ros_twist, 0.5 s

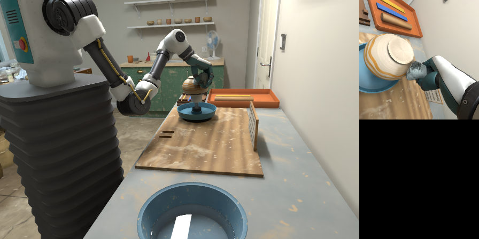R 425 -375 189, -13 -24 -96, 90 -45 -1, 0, tips 15 47 121, 22 59 125, 4 55 125, -13 51 122, -28 54 109. Base. Camera -406 -890 412, 73 58 -36, 60 -80 -5

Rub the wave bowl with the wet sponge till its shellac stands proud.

twist: {linear: {x: 0.092, y: -0.040, z: 0.007}, angular: {x: -0.04, y: 0.02, z: 0.53}}
gripper: {position: 0.000}
thumb: {thumb_x: 0.000, thumb_y: 0.000, thumb_z: 0.000}
index: {index_x: 0.000, index_y: 0.000, index_z: 0.000}
middle: {middle_x: 0.000, middle_y: 0.000, middle_z: 0.000}
ring: {ring_x: 0.000, ring_y: 0.000, ring_z: 0.000}
little: {little_x: 0.000, little_y: 0.000, little_z: 0.000}
cmd_vel: {linear: {x: 0.000, y: 0.000}, angular: {z: 0.000}}
